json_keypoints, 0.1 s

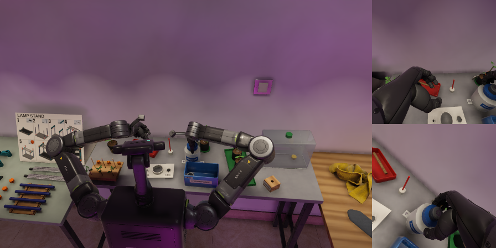R 484 -132 135, 0 -1 -100, 99 11 0, 64, tips 15 7 124, 21 86 126, 4 86 125, -12 86 122, -28 89 109. L 448 85 223, 16 -47 -87, -94 -34 1, 33, tips 15 -23 124, 24 -71 125, 6 -70 125, -10 -40 66, -21 -39 59. Base. Camera -471 -245 1089, 76 11 -64, 10 -99 -5
{"right": {"points": [483.8, -131.5, 255.1, 442.5, -136.8, 135.0, 526.0, -127.6, 135.3], "thumb": [14.7, 7.2, 124.5], "index": [21.4, 86.4, 125.6], "middle": [4.2, 86.1, 125.0], "ring": [-12.4, 86.4, 121.5], "little": [-27.7, 88.6, 109.2]}, "left": {"points": [427.9, 141.0, 327.0, 422.9, 75.8, 223.0, 472.3, 93.5, 222.7], "thumb": [14.9, -22.9, 124.5], "index": [24.2, -70.8, 125.1], "middle": [6.4, -70.2, 125.1], "ring": [-9.7, -40.4, 65.8], "little": [-21.0, -39.2, 59.3]}, "base": [0.0, 0.0, 0.000]}

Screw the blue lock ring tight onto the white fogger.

{"right": {"points": [484.9, -133.3, 253.9, 449.4, -155.3, 133.9, 521.0, -111.6, 134.0], "thumb": [14.3, 6.8, 124.5], "ring": [-12.4, 86.5, 121.6], "little": [-27.6, 88.7, 109.2]}, "left": {"points": [427.9, 141.0, 326.9, 423.0, 75.9, 222.9, 472.3, 93.6, 222.7], "thumb": [15.0, -22.8, 124.4], "index": [24.2, -71.3, 125.1], "middle": [6.4, -69.8, 125.1], "ring": [-9.8, -40.4, 65.4], "little": [-21.5, -39.3, 58.9]}}
